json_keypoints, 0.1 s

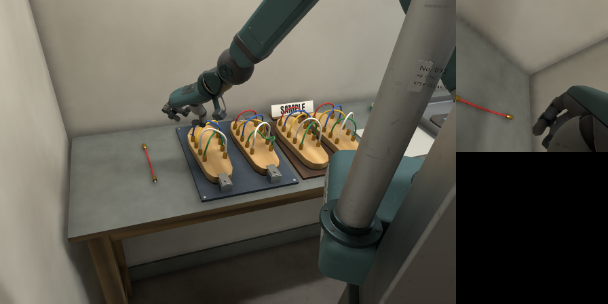R 249 550 130, 29 6 -95, -1 100 6, 17, tips 17 25 106, 17 70 108, 6 44 75. Base. Camera -437 279 612, 77 18 -61, 27 -96 6
{"arm": {"points": [214.2, 542.6, 244.5, 249.4, 531.6, 128.7, 248.8, 568.7, 131.0], "thumb": [16.7, 24.8, 106.3], "index": [16.8, 70.0, 107.7], "middle": [6.0, 43.8, 74.8]}, "base": [0.0, 0.0, 0.000]}

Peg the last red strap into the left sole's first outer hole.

{"arm": {"points": [176.2, 558.1, 239.6, 221.2, 553.8, 126.8, 215.2, 591.3, 129.4], "thumb": [16.4, 22.3, 106.5], "index": [16.5, 67.7, 107.6], "middle": [6.1, 43.9, 74.7]}}
